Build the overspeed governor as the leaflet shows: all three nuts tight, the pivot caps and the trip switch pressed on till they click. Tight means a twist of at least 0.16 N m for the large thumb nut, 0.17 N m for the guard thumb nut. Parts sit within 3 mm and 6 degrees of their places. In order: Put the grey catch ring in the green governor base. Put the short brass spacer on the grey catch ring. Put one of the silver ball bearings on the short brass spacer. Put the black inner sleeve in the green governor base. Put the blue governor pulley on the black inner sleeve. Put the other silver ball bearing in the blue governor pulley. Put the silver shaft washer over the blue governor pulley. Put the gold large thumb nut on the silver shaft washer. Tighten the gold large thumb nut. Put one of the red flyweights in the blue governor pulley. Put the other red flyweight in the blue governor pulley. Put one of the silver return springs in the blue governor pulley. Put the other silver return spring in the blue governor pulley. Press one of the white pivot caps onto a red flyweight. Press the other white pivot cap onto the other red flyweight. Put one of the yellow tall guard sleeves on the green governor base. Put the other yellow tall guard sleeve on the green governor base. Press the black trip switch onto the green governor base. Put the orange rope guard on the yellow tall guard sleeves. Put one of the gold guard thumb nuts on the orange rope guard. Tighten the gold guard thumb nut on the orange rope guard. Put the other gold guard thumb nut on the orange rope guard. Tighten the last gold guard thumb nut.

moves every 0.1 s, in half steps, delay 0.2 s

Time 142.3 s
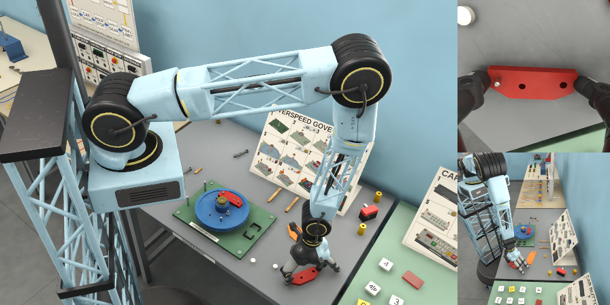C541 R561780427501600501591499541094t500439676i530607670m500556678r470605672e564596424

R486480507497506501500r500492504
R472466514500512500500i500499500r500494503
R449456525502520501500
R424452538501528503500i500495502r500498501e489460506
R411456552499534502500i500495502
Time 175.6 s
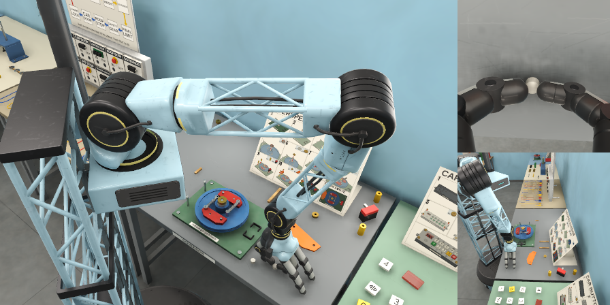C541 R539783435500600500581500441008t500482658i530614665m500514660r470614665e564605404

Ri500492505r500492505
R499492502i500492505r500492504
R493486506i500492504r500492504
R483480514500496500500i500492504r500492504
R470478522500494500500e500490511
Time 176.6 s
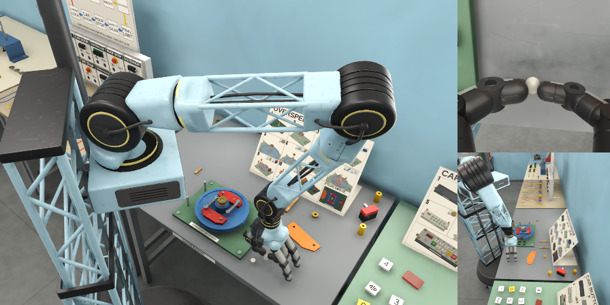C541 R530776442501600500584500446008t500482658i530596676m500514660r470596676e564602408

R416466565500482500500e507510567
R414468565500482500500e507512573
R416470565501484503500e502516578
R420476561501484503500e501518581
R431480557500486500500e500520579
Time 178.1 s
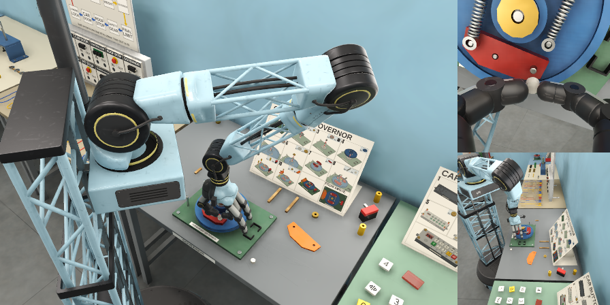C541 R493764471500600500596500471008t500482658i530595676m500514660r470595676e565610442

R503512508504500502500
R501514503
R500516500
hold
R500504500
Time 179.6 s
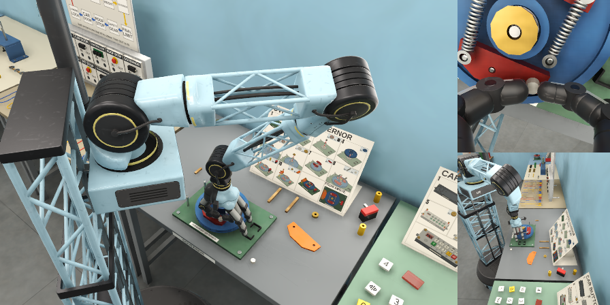C541 R493769474498600504595503470009t500482657i530595676m500514659r470595676e566616439

hold
R501504498
R501498498
R501494498
R500490500
R498492499
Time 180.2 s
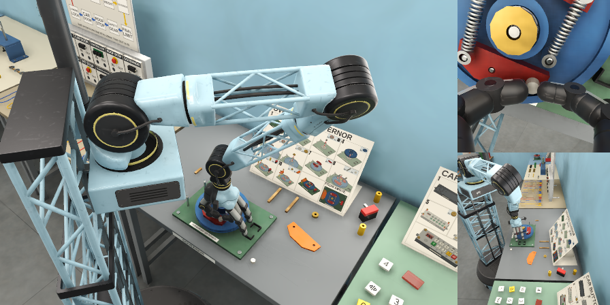C541 R493769474498600503595503470008t500482657i530595676m500514659r470595676e566615439

hold
hold
hold
R501500498
R501502498
hold
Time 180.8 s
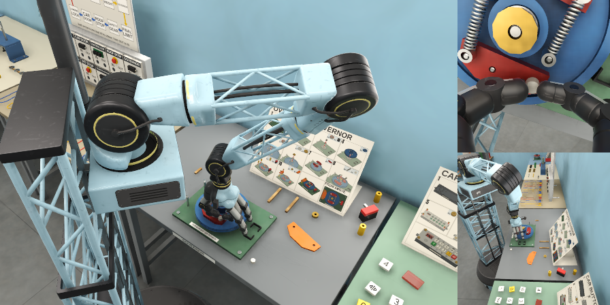C541 R493768474498600503595503470008t500482658i530595676m500513660r470595676e566614439

hold
Rt500505497m500493497
Rt500501500m500499500
Rt500499500m500501500
hold
Rt500498500m500502500
Rt500498500i500502499m500503500r500502499
Rt500495500i500515492m500506500r500515492
Rt500496500i500517491r500517491
Ri500516490r500516490
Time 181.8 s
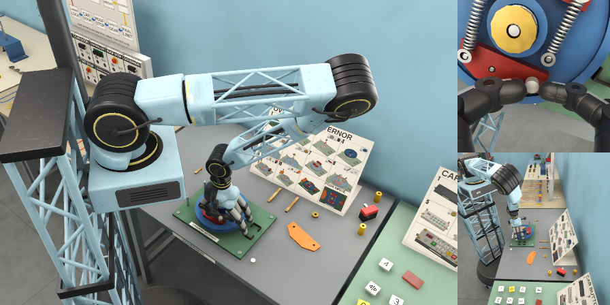C541 R493768473498600503595503470012t500480658i530596676m500516660r470596675e566614439

Rt500499500i500515489r500515489
Ri500512490r500512490
Ri500509493r500509493
Ri500505496r500505496
hold
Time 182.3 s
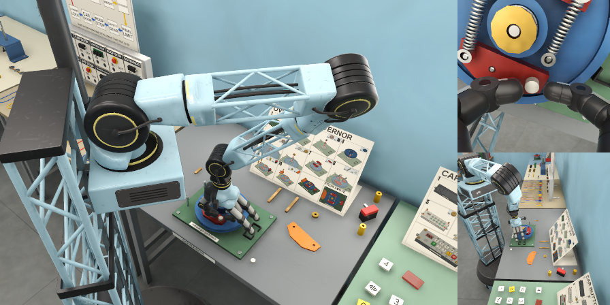C541 R493768473498600503595503470020t500477658i530621660m500520660r470621660e566614439

hold
R507490490500492500500
R515482476500480500500
R530488457499464497500
R542502440499450497500e495450502
R555512430499440497500e494456499
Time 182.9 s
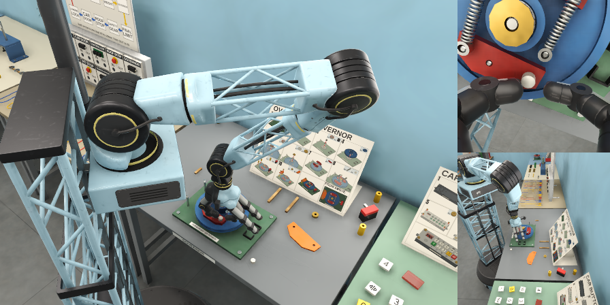C541 R495767471498600503597503476020t500477658i530625657m500520660r470624657e566610439

R561516427497436497500e493462506
R562518425496436498500e492466512
R563518427496436498500e493470515
R560516430496438498500
R555514437496444498500
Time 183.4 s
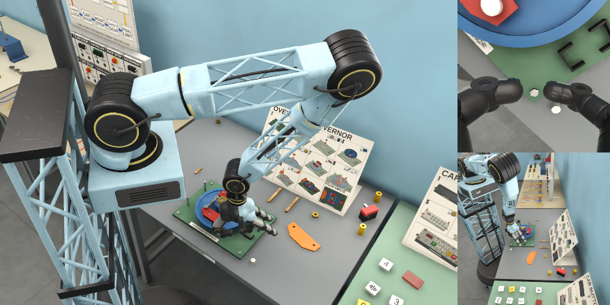C541 R508769455499600502597500526020t500477658i530625657m500520660r470624657e564600439

R544516452496458498500
R527520468498472499500
R514514484
R505506494498496499500
hold
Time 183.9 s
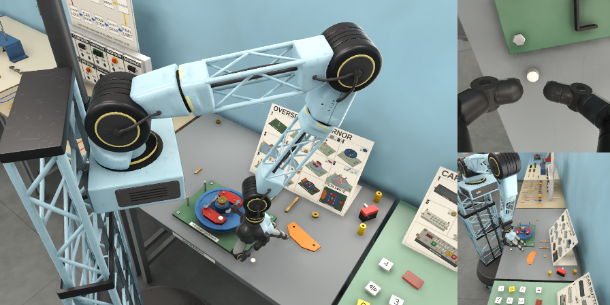C541 R520774441500600500577500564020t500477658i530625657m500520660r470624657e564598441

R499500502
hold
R500510500
R497528501
R499540502
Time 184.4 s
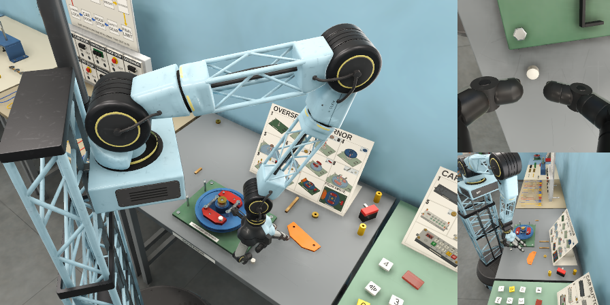C541 R520775440500600500576500566020t500477658i530625657m500520660r470624657e564598442

R500538500
R500524500
hold
hold
R500500500
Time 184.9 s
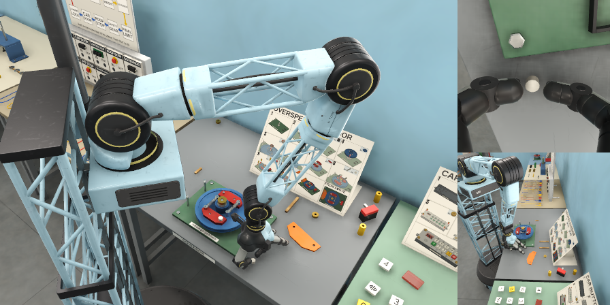C541 R520782441500600499576501565020t500477658i530625657m500520660r470624657e565606442

hold
Rt500502500m500498500
Rt500506500m500495500
Rm500495500
Rm500495500
Rt500504500m500495500
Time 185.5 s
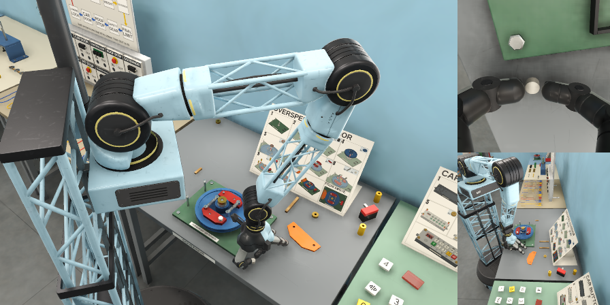C541 R520783441500600500576500565014t500480658i530625657m500517660r470624657e565607442

Rt500504500m500495500
Rt500499499m500499499
Rt500502497i500499501m500495496r500498502
Ri500496503m500494496r500494505
Rt500504498i500494505m500493497r500493506
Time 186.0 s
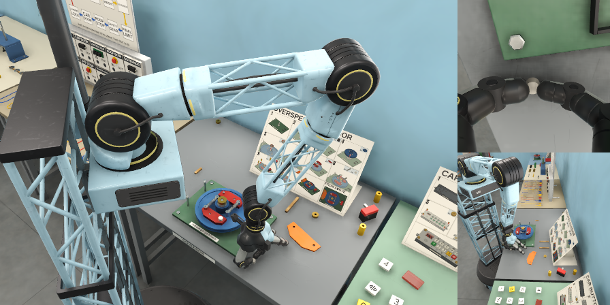C541 R520783441500600500576500565007t500483659i530625657m500513661r470624657e565607442

Rt500505498i500494505r500492506
Rt500506497i500492506m500492496r500492506
Ri500492506m500491496r500492506
Rt500507496i500493505m500490495r500492505
R500496500i500493505r500492505
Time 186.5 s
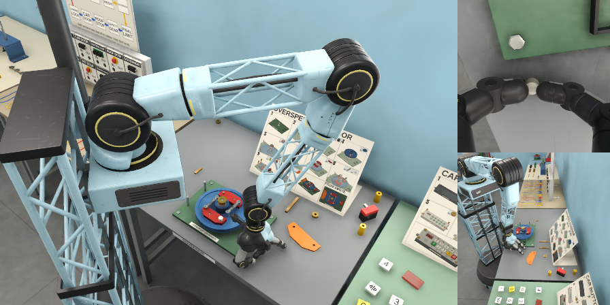C541 R520783441500600500576500565007t500482658i530615665m500513660r470614665e565607442

R499488502501502498500t500508496i500494504m500489494r500493504
R500476511503504499500i500494503m500488494r500493504
R499466522502508501500t500509495i500496502m500487493r500493504
R500458539500514500500i500495503m500486493r500494503
R495450561500520500500t500510495i500493504m500486492r500495503
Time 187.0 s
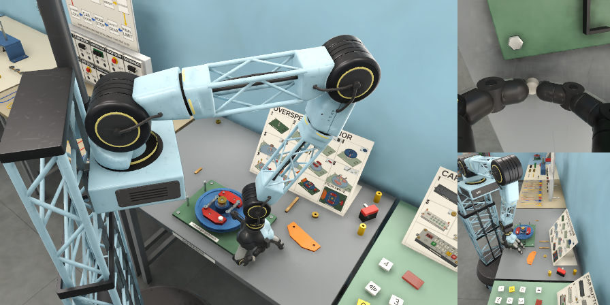C541 R520779442500600501577499564007t500482658i530605671m500513660r470603672e565605442

R485446583500524500500r500496502
R475446594499524502500e471448570
R466452601499522502500e467456579
R463458602500522500500i500498501r500498501e464458585
R459462602502520501500
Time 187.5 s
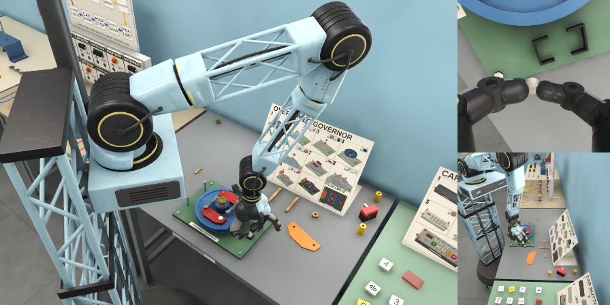C541 R518768457500600500586500551007t500483659i530598675m500513661r470597676e560591454

R458464604502520501500
R456470603499520502500
R453478604500520500500
R450494598500520500500
R451516585500518500500e472528567
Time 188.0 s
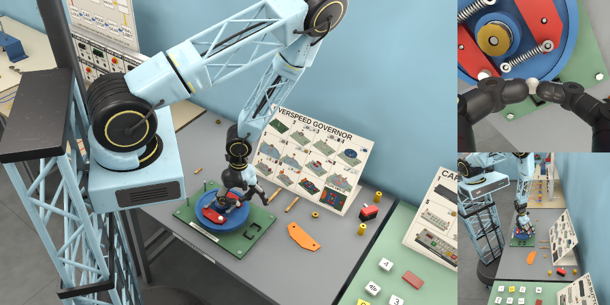C541 R506758485500600499595501532007t500483659i530597676m500513661r470595676e549582476

R457532566502514501500e490546548
R469534545502510501500e500546529
R483524523503506499500e502534516
R491512509e505518502
Re503510499
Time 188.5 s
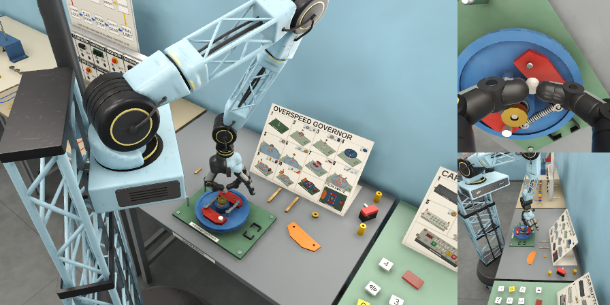C541 R496763503500600499598500519007t500483659i530597676m500513661r470595676e542587492

hold
hold
R500500500
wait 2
R498504505
R495508511499500502500
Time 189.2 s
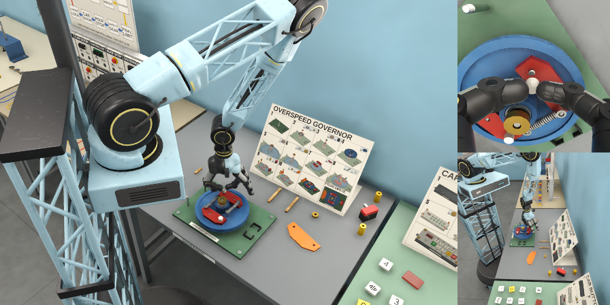C541 R495764503500600500598500519007t500483659i530597676m500513661r470595676e542590493

R496512509
R500514504
R500514500
R500514500
hold
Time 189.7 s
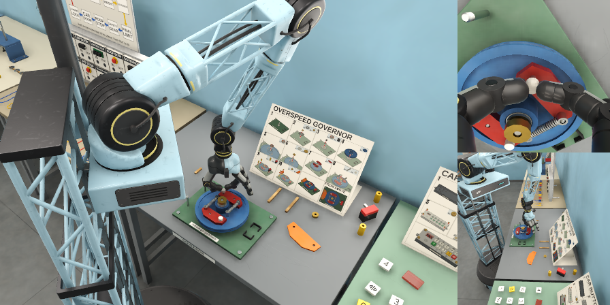C541 R495766505499600500598501519007t500483659i530597676m500513661r470595676e541591495

hold
hold
R498506499
R498512499
R498514499500498500500e509518495
